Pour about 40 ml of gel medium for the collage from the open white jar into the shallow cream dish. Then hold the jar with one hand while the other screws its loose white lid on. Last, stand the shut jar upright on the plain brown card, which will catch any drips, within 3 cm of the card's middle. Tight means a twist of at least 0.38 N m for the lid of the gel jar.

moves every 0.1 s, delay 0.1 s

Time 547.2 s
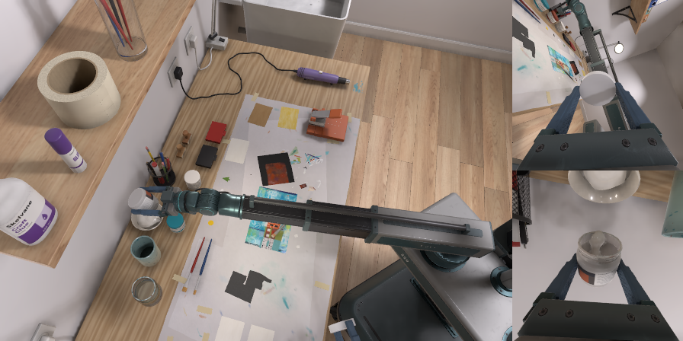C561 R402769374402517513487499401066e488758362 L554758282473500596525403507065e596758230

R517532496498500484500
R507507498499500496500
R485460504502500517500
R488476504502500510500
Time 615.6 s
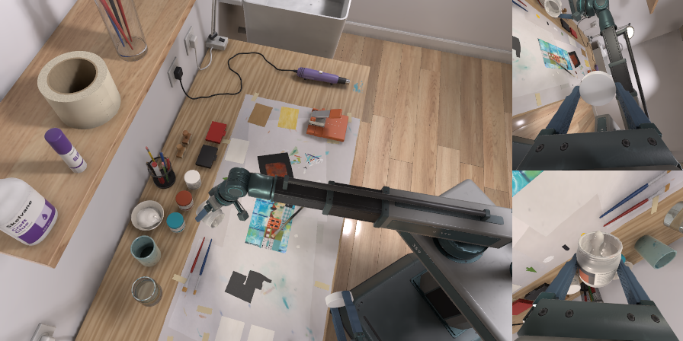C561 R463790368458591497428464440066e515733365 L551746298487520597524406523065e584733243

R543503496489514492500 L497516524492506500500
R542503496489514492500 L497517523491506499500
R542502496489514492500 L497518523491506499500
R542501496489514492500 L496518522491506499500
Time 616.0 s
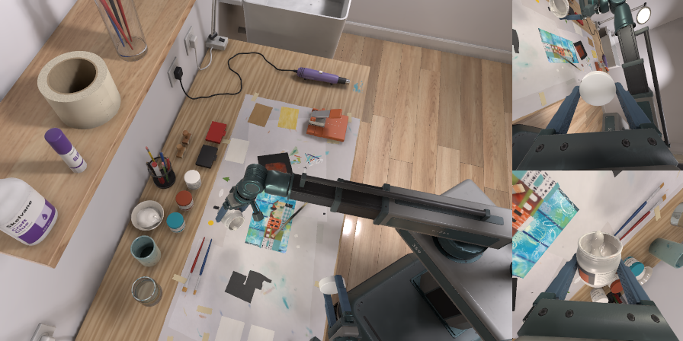C561 R481792367467594490414465462066e527733368 L549754308496532595525409532065e577733252

R543500495489514492500 L497518521490506500500
R543500495489513491500 L497519521490506500500
R542499496489514491500 L497520520489506499500
R542498495490514491500 L497520519489505499500
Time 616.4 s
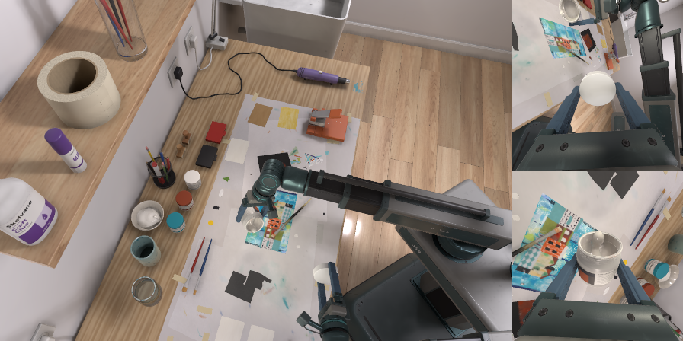C561 R498793365475595480405472486066e538733370 L547762317505545589528414543065e570733262

R542498495490514491500 L497519519489505499500
R542497495490514491500 L497518519489506500500
R541496495490514491500 L497518518489506500500
R540495495490513491500 L497516518490505500500
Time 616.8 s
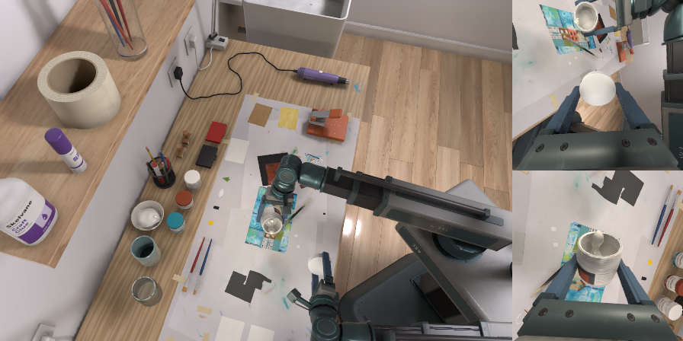C561 R515792363482594471402484509066e551733373 L545770325512559580531421553065e564733273

R538495495491513491500 L497513518491505500500
R535495496492512492500 L498510517493505500500
R530495495493510493500 L498508517494504500500
R520496497496506495500 L499506519495504500500
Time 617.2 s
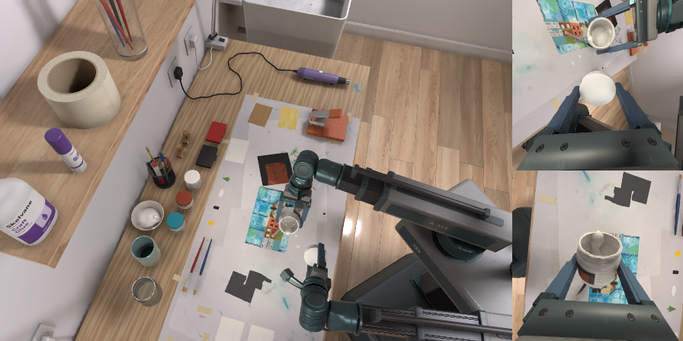C561 R529791362487592462404498527066e561733375 L544775333517567572535427559065e559733284

R511497498498503497500 L499505521496504500500
L499503519498504500500
L500501516499503500500
L501499511500502500500
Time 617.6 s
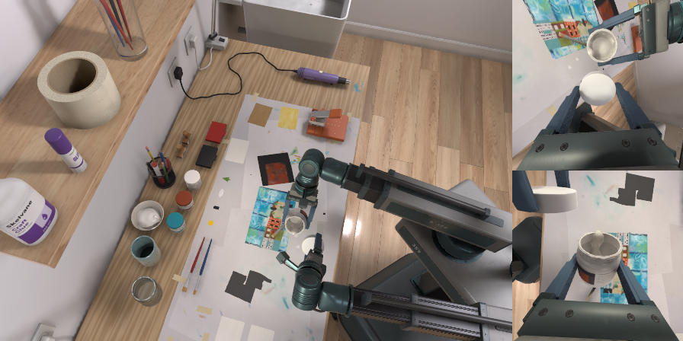C561 R532791361489591461405501530066e563733376 L543777341521570568538430560065e555733293

L501499507500502500500
L501499503
hold
hold
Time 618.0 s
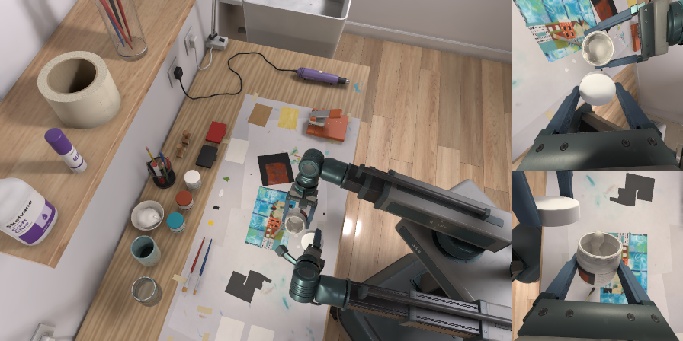C561 R532791361489591461405501530066e563733376 L543778343523570567539430560065e554733295

hold
hold
hold
hold
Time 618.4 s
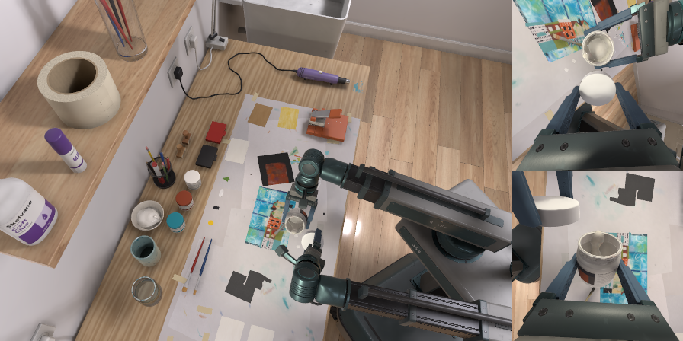C561 R532791361489591461405501530066e563733376 L543777343523570568539430560065e554733295

hold
R502499501501500500500 L490497507501500500500
R502500503502500500500 L479496515502500500500
R502500504 L474495519502500500500
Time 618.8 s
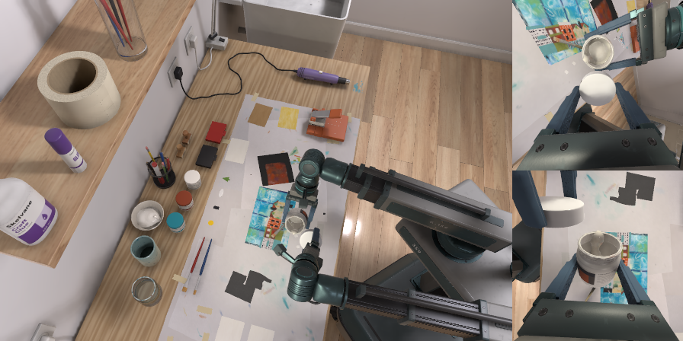C561 R532791362489592462405500530066e563733375 L539777346523569568539429559065e550733297

R502500503501500500500 L478496517502500500500
R502499501501500499500 L483496514
L487497511501499500500
L492498508
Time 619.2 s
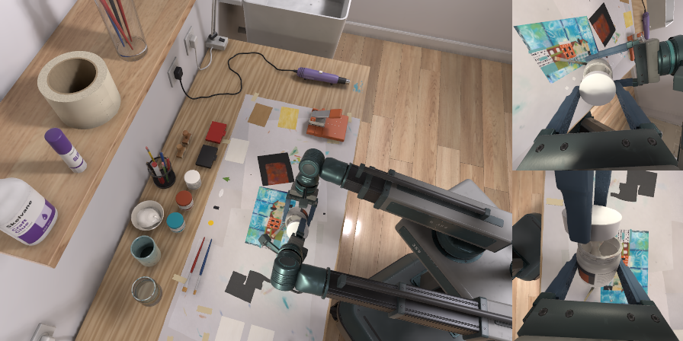C561 R532791363490592463405501530066e563733376 L530776352523568570538428558065e542733302

R501498499 L496499505
hold
hold
hold
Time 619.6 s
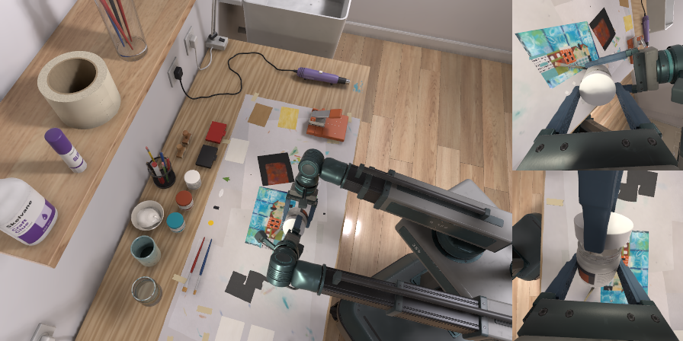C561 R532791363490592463405501530066e563733375 L529776354522568570538428558065e540733303

R501498499499500501500 L501499501500501500500
R500497497 L500500502499501500500
R500496495498500501500 L500501503498501500500
R499495494497500501500 L501501503498501500500
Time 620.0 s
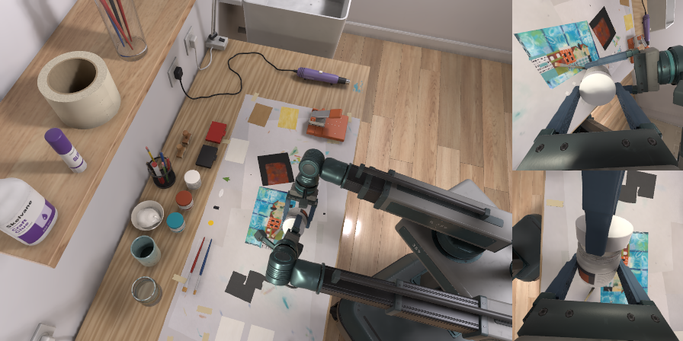C561 R532791362489592462405501530066e563733375 L529777355523569569539429558065e540733305

R499496494497500501500 L502502502498500500500
R499496495497500501500 L502502502498500501500
R501497500499500500500 L501498500501500500500
R502496500498501500500 L501496501
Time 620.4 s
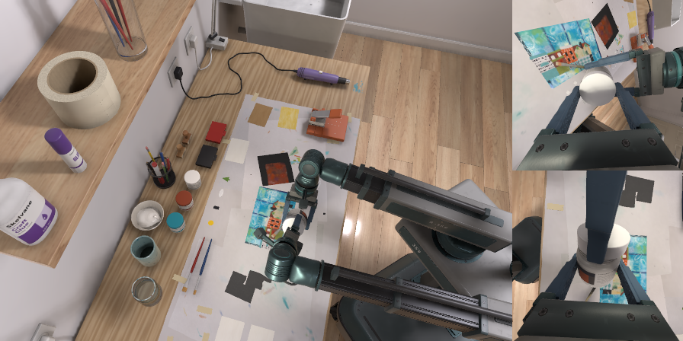C561 R532790360488591460404500529066e563733375 L529778355524570567539430560065e539733306

hold
R501498500
hold
hold
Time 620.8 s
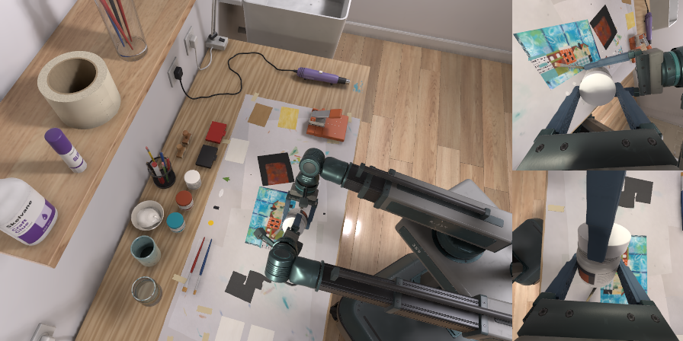C561 R532790361488590459405501530066e563733376 L529777355524570568539429559065e539733306

hold
R502498500 L501498499
R502498501 L502498498
hold
